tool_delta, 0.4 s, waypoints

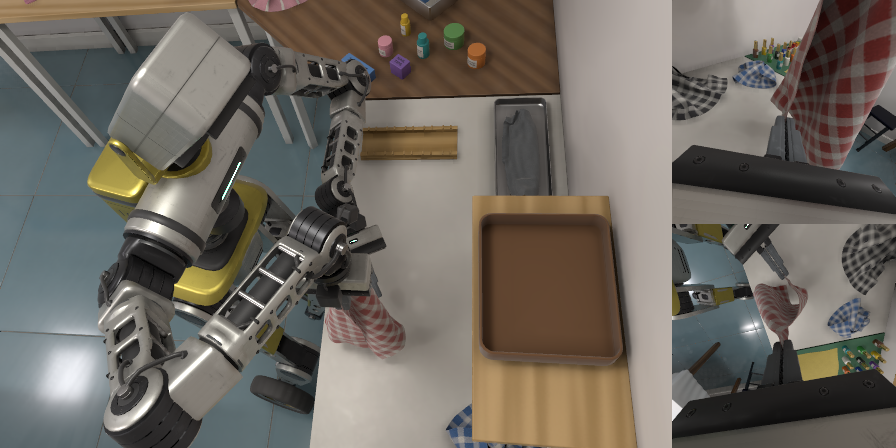R -147 891 329, -1 100 -7, 99 0 -11, 2. L -118 1096 417, 31 37 -87, -94 0 -34, 2. Base. Camera 1222, -15 88 46, 98 17 0

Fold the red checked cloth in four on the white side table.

R496500504500501500498 L504499494496491503499 B500500500
